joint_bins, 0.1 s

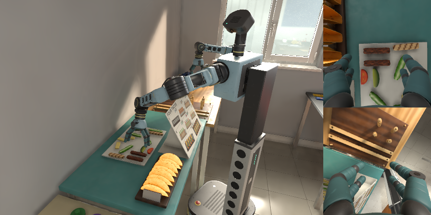R joints 91 52 -81 108 -87 99 8, 454 -199 1147, 0 0 -100, -67 -74 0, 53, tips 19 -35 131, 19 35 131, -19 35 131, -19 -35 131. L joints 61 94 -92 104 -113 71 41, 310 560 942, -13 31 -94, 93 38 0, 110, tips 19 63 131, 19 -63 131, -19 -63 131, -19 63 131. Torso joints 824. Base. Camera -494 1212 1629, 62 -66 -42, -72 -69 1

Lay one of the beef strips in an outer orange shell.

128 128 128 128 128 128 128 122 128 128 128 128 128 128 128 128 128 128 128 128 126 126 126 125 128 125 130 250 128 128 128 128 128 128 128 128 128 128 128 128 128 128 128 128
